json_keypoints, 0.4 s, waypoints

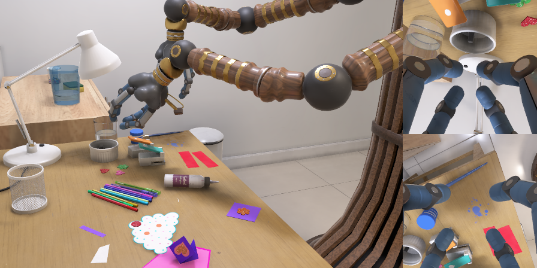R 643 -436 168, 3 -1 -100, -35 94 -2, 74, tips 0 -47 178, 47 0 179, -1 47 178, -46 1 179. L 863 -273 139, 57 -38 -73, -20 80 -57, 31, tips 0 26 179, 26 0 179, 0 -25 178, -26 0 179. Camera 1096 954 547, -35 -87 -35, -93 37 3
{"right": {"points": [640.0, -435.2, 287.7, 659.7, -480.3, 168.6, 626.6, -392.5, 166.8], "thumb": [0.0, -46.5, 178.4], "index": [46.8, -0.1, 179.0], "middle": [-0.5, 47.0, 178.4], "ring": [-46.5, 0.5, 178.9]}, "left": {"points": [794.3, -227.7, 225.7, 858.2, -252.5, 124.0, 868.3, -293.4, 153.2], "thumb": [0.0, 25.6, 179.3], "index": [25.7, 0.2, 179.2], "middle": [-0.2, -25.3, 178.5], "ring": [-25.6, 0.0, 178.8]}}

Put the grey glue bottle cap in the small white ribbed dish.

{"right": {"points": [640.1, -435.1, 287.5, 659.9, -480.6, 168.5, 626.7, -392.5, 166.6], "thumb": [0.0, -46.9, 178.4], "index": [46.7, -0.1, 179.1], "middle": [-0.5, 47.2, 178.5], "ring": [-47.1, 0.7, 179.0]}, "left": {"points": [756.2, -202.8, 254.0, 819.2, -227.3, 151.6, 829.5, -268.2, 180.5], "thumb": [0.0, 26.1, 179.2], "index": [25.8, 0.2, 179.2], "middle": [-0.2, -25.4, 178.5], "ring": [-25.8, 0.4, 178.7]}}
